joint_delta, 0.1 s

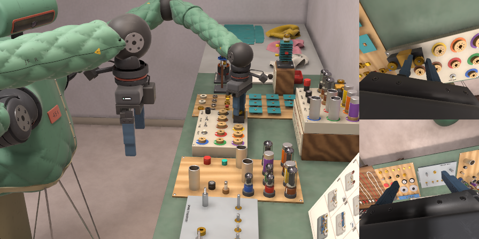R joints 15 118 5 116 124 -96 25, 507 -539 347, 0 0 -100, 0 100 0, 110. L joints 113 44 -113 107 -76 79 28, 754 192 81, 0 0 -100, -50 -86 0, 33. Torso joints 488. Base. Camera 676 -1408 793, -8 90 -42, 100 7 -3

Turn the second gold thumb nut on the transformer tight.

R500501501499501500500500 L517494478499511488776500 B500500500
